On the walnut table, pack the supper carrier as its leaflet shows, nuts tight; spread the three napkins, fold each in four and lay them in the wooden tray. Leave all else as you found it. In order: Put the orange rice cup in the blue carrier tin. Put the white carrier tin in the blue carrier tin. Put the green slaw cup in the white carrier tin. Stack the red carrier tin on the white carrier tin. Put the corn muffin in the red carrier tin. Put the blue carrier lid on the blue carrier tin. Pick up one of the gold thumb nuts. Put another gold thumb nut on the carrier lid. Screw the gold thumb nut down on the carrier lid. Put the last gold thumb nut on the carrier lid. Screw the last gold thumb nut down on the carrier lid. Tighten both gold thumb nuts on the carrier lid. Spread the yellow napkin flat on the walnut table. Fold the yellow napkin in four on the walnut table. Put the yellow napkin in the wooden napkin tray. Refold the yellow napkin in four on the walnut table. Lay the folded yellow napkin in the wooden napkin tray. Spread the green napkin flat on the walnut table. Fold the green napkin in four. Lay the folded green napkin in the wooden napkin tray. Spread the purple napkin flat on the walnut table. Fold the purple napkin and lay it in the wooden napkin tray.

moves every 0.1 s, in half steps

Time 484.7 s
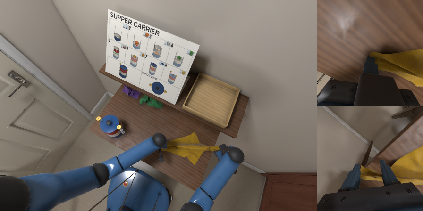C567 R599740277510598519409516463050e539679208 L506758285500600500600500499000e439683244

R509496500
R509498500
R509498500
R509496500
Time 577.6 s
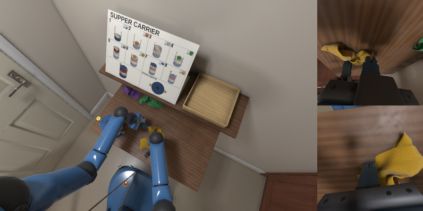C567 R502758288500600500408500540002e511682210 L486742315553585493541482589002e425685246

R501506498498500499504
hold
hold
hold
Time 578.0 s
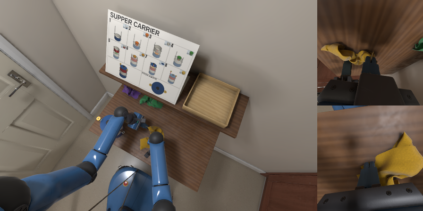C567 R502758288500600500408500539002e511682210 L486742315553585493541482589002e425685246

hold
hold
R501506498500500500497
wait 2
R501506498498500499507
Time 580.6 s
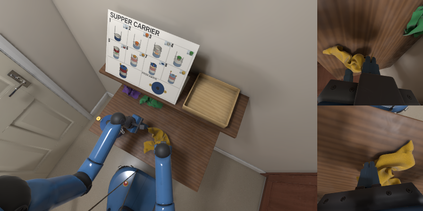C567 R513745281506598517400504508002e514686191 L487732313555583509543463582002e420687235

R522462490518476491500 L501468489521506497500
R524462491517476488500 L502468490520506496500
R524464491517476488500 L505466489520504496500
R522464490517478488500 L503466488520504496500
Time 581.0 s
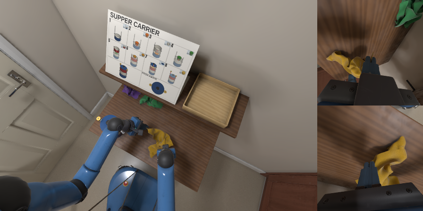C567 R519736279509594533402513488002e514687181 L487724310558579521545448572002e417687228

R522462490518478489500 L503468488520506494500
R522462490518476491500 L503468488520506494500
R520462490516478490500 L501466487520504496500
R520462490517478488500 L501464487520504496500
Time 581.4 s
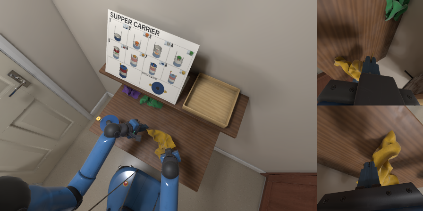C567 R524727277509588547406524474002e514686171 L488717307562573530546436562002e413686222

R520460490517478488500 L501462487521504497500
R520458490517478488500 L500460485521504497500
R518456489518480486500 L500458482521504497500
R517452488519484482500 L500456482521502497500
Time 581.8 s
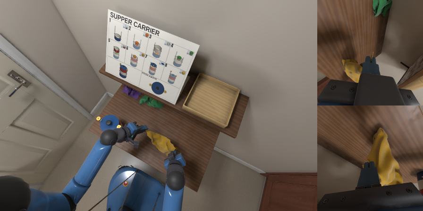C567 R528718274509580559415537463002e512685163 L488707304564566539546426549002e409685215

R516450490519486482500 L500456482521502497500
R516450490517486482500 L499456479521504497500
R514448489518486480500 L499456479521504497500
R512448488518486480500 L500454482522502495500
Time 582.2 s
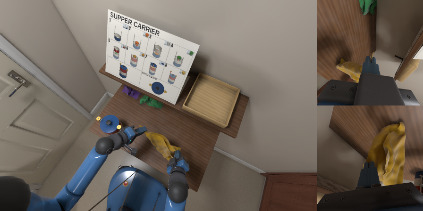C567 R531706272513569571426554461002e509682154 L488698299567557548545418535002e403683209

R515448487518486480500 L500454482522502495500
R515446487520486481500 L498454481521502497500
R514446489520488481500 L499456479521502497500
R512448488518488480500 L500456480521502497500
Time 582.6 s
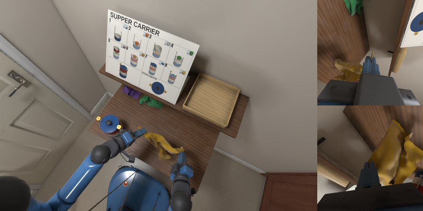C567 R534696269514558580437568462002e505679147 L487689296568548555543413522002e396680205

R512450488517488482500 L500458482521502497500
R512450488517488482500 L499464484519502498500
R511450490517488482500 L499470488514502498500
R509458491516488485500 L500480491510502498500
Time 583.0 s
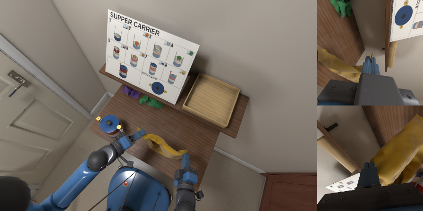C567 R537685267514545588451581467002e498677143 L487681292570539560542410510002e390678204

R508466493512490488500 L500488496
R507478494508494493500 L501494498
R504488497504498495500
R501494498
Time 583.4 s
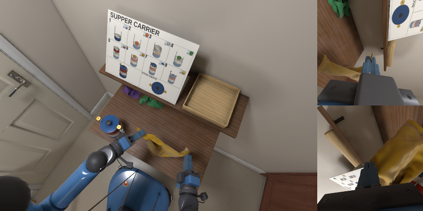C567 R538680265512538592458586470002e493676143 L487679291571537560542409508002e389677203

L500500500502500501500
hold
hold
hold
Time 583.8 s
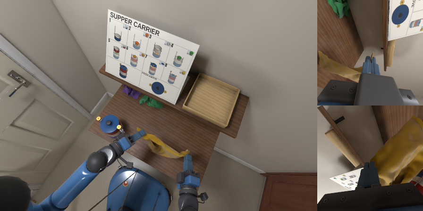C567 R538679265512538592458586470002e493675143 L487679291570537560542410507002e389677204

hold
hold
hold
hold
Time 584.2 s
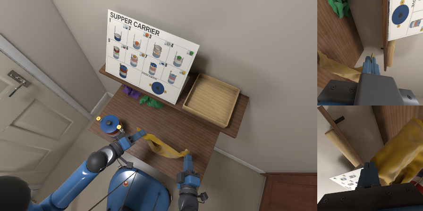C567 R538679265512538592458586470002e493675143 L487679291570537560542410507002e389677204

hold
hold
hold
hold
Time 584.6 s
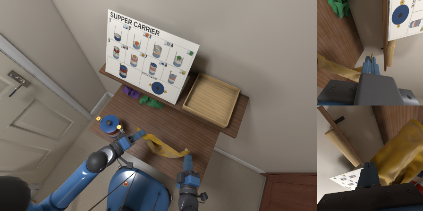C567 R538679265512538592458586470002e493675143 L487679291570537560542410507002e389677204

hold
hold
hold
hold
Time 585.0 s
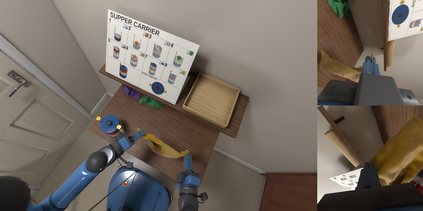C567 R538679265512538592458586470002e493675143 L487679291570537560542410507002e389677204

hold
hold
hold
hold
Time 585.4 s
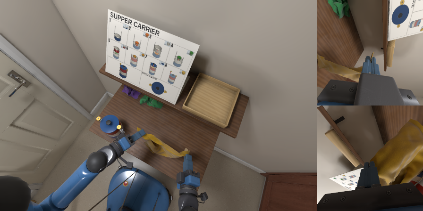C567 R538679265512538592458586470002e493675143 L487679291570537560542410507002e389677204

hold
hold
hold
hold
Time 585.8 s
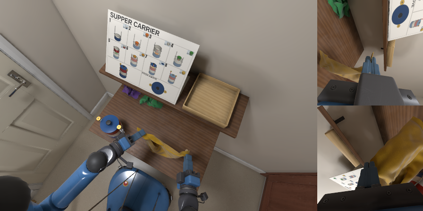C567 R538679265512538592458586470002e493675143 L487679291570537560542410507002e389677204

hold
hold
hold
hold
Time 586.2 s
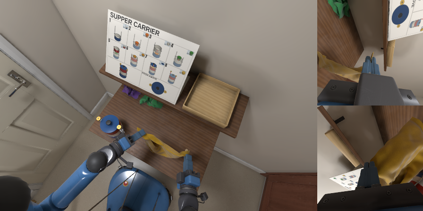C567 R538679265512538592458586470002e493675143 L487679291570537560542410507002e389677204

hold
hold
hold
R500500500499498502500 L500500500498502499500
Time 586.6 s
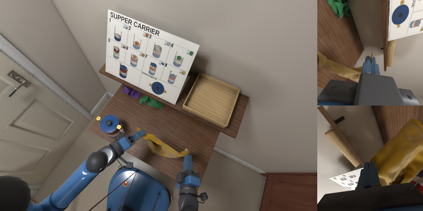C567 R538679265512538592458586470002e493675143 L487679291571537560542410507002e389677204

R500500500498498504500 L500502500496502500500
R500502500495498506500 L500502500493504501500
R500502500493496510500 L500502500489506499500
R501502498491494515500 L500502500485508500500
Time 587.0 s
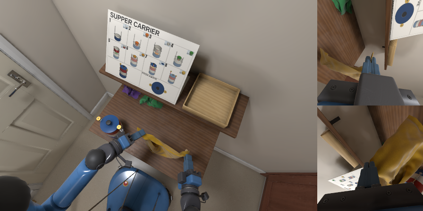C567 R538680265507542590454582466002e493677146 L487680291573541555542410512002e392678203

R501504498487492518500 L498504499482510500500
R503506499484492521500 L499506497478512501500
R503506499483492523500 L499504497476512500500
R501504498484490525500 L499504497477512502500
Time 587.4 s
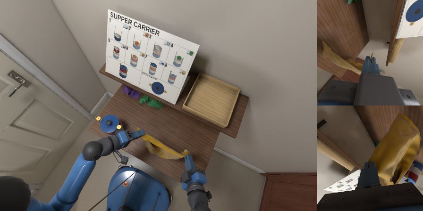C567 R538681265494552585443568454002e494681156 L487681291577549541544413523002e400681204

R499504497484490525500 L497504496478512501500
R500504496483490523500 L496504494478512499500
R499504493485490522500 L493504490480512500500
R498504490485492522500 L491506487480512500500
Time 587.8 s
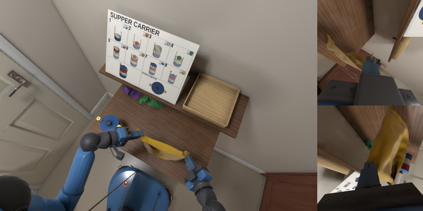C567 R538682263478559577436551442002e500684167 L486682289580554526546417532002e408683208

R497504488488492521500 L490506484481512498500
R493502486492492518500 L489506482484512497500
R491504482492494516500 L486506478486512498500
R490504478493494514500 L485506475486512496500
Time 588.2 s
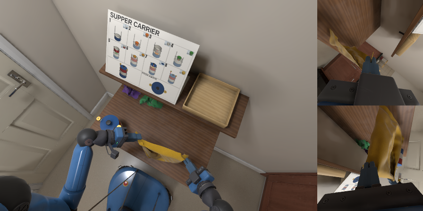C567 R537683260466561572433538436002e503685172 L483683285583555512547420538002e411684209

R490506475493494514500 L486506474486512496500
R490506475495494515500 L485504475486512496500
R490504475496494514500 L484504477486512496500
R490506475496496514500 L486506478486512496500
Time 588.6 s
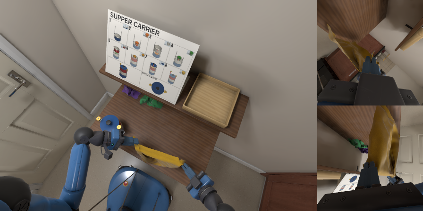C567 R534684254456559568433529431002e502685173 L480684279585552499548423542002e413684208

R490506475496496514500 L488506479488510497500
R490504475496494514500 L488504483490508498500
R492504479495496511500 L490502489492508498500
R495504482496498509500 L493502492
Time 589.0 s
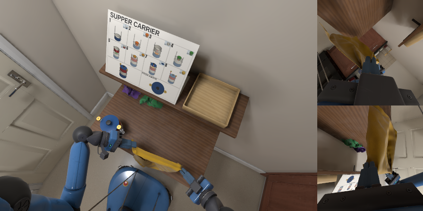C567 R532685250449557564433520428002e501685173 L478685276586550490549424544002e415684208

R495502487497498507500 L495502496497502501500
R498502490498498504500 L496500498
R499500493499498502500 L497498501500500500500
hold
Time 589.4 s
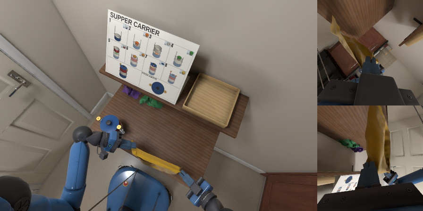C567 R531686248446556562434517427002e500685173 L478685275586549489549425544002e415684208

L499500502500500500500
R502500501
hold
hold
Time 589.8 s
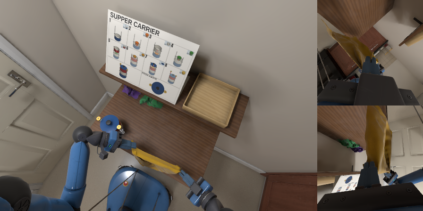C567 R531686248446556562434517427002e500685173 L478685275586549489549425544002e415684208

hold
hold
hold
hold
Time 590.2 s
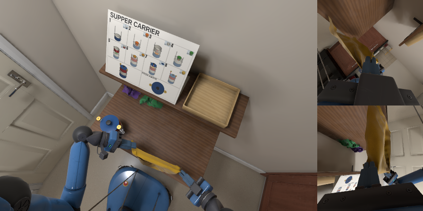C567 R531686248446556562434517427002e500685173 L478685275586549489549425544002e415684208

hold
hold
hold
hold
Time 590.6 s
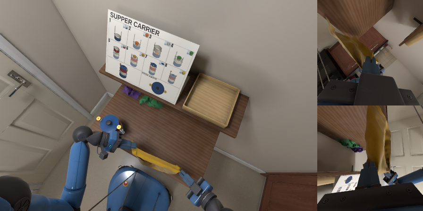C567 R531686248446556562434517427002e500685173 L478685275586549489549425544002e415684208

hold
hold
hold
R504502502 L498502504
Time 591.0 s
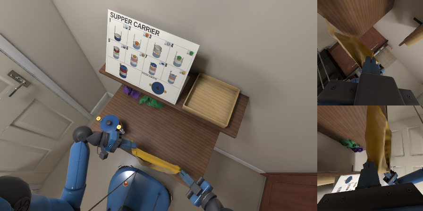C567 R531686248446556562434517427002e500685173 L478685275586549489549425544002e415684208

R505504503501502498500 L500506504501498503500
R508510506501502494500 L505510509505496504500
R509514509502504490500 L507514512506494505500
R512520512501504487500 L509520513506492505500
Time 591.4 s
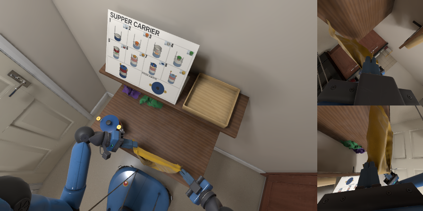C567 R532688249449558563434520428002e500685172 L479688277585551492550425544002e414684208

R515526516500504485500 L512526517506490507500
R516528518500504485500 L514528518507488508500
R516528518502504486500 L514528518509488509500
R518530519500504485500 L515530520507490508500
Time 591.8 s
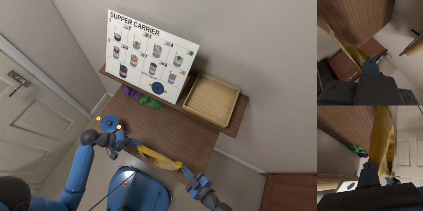C567 R536695253458563565435529430002e500685171 L482694281582557502550425544002e411683206

R517532521499504484500 L518532524507490510500
R519534525499504484500 L519536526507490510500
R520536527499504484500 L520538527507490510500
R521538530499504484500 L521540530504492511500
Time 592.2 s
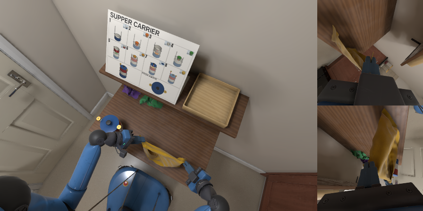C567 R540703259467568565437535431002e501685170 L487703286578562510553427544002e409684209

R523542531497502483500 L521540530503492512500
R523542531496502485500 L522540533503492512500
R523540531496504485500 L522540533504492511500
R523540531496504485500 L521542532504492511500
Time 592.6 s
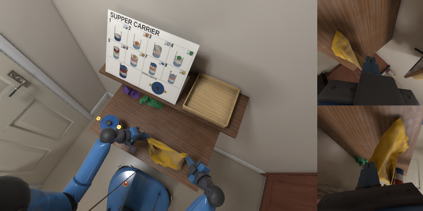C567 R544711265475573564439540431002e505686171 L491711293572568515556431545002e410685216

R523542531497502483500 L521542532503492512500
R521542530497502483500 L521540530503492512500
R521540530496502485500 L521538530504492511500
R523540531493502486500 L521540532503492512500
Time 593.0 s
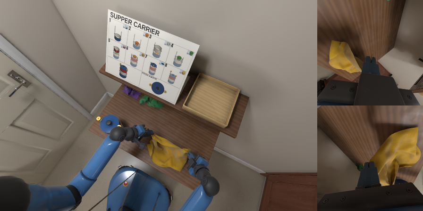C567 R550722273486578562444545431002e508686174 L496721301564574522560435547002e413686222

R523540531493502486500 L520542533501492512500
R522538533493502488500 L520540533501494512500
R520538533492502489500 L520538533499494511500
R520538533489502490500 L520538533497494512500
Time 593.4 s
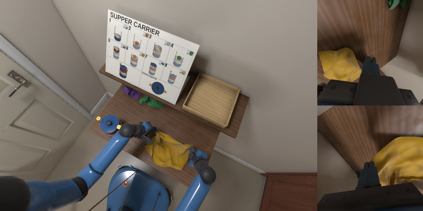C567 R554729280493582557447546429002e513687180 L501729307557579524562440550002e418687230

R520538533487502490500 L517538534497494512500
R520538533486500491500 L517538534497494512500
R520538533488500492500 L518538533497494512500
R520538533488500492500 L520538533497494512500
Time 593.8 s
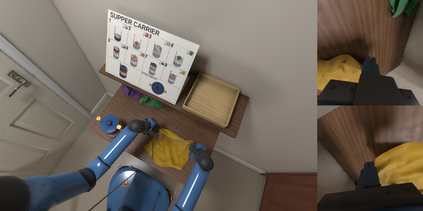C567 R559739288500588548450542424002e519686189 L505739316547585524565448555002e425686239

R520538533486500491500 L519538535496496509500
R519536535486502491500 L517536534496496509500
R518534533488502492500 L515534534498494510500
R518530533490500493500 L518530533498494510500
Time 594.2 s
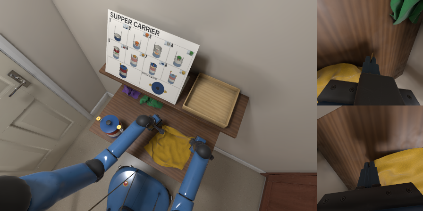C567 R562747295505591540451537421002e524684200 L509746323541588524566453558002e433684248

R517526530492500494500 L517528530497496507500
R516522527494500495500 L515522529497498505500
R514518526494500495500 L513518528498496504500
R514514526 L512514526496496503500
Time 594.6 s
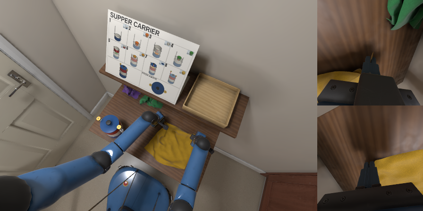C567 R566753302509593535453535419002e528681210 L513752330536590523567458561002e440680257

R513512524496502498500 L511512523496498503500
R511510518 L510510520
R507508514498500499500 L508508515499498502500
R505506509 L505504509
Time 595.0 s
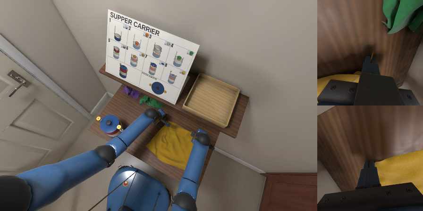C567 R568755306510594533453533419002e530678216 L515755334535591522567460563002e445677263

R503502508 L504502506
hold
hold
hold
R501500498498500499514 L500500500498500499514
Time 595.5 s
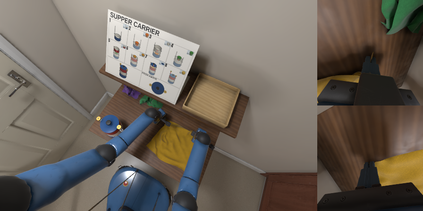C567 R569755307510594533453533418002e531677218 L515755335535591522566460563002e446676264

hold
hold
R500498500
hold
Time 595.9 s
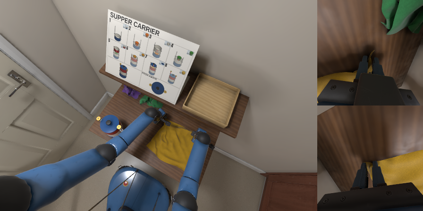C567 R569755307510594532453533418016e531677218 L515755335535591521566460563016e446676264

hold
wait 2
R500498500 L500496500
R502494501 L498494499
R503490499500500500505 L496490500500500500505
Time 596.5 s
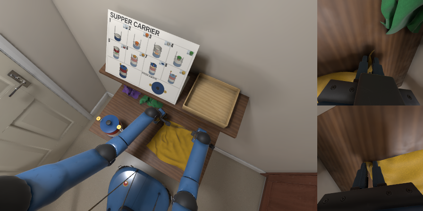C567 R569755307510594532453533418016e531677218 L515755335535591521566460563016e446676264

R504484495 L495484502
R506480496500500500509 L494480504500500500509
R506476496 L492478503
R506476496500500500513 L492476503500500500513
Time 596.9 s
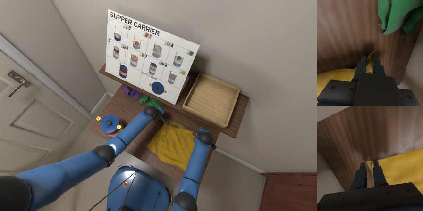C567 R570751306510594532453533418025e531678217 L514750335535591521566460563025e444677263

R506480496 L494478504
R505482498 L494482504
R504488497 L496488503
R503494499 L497494501
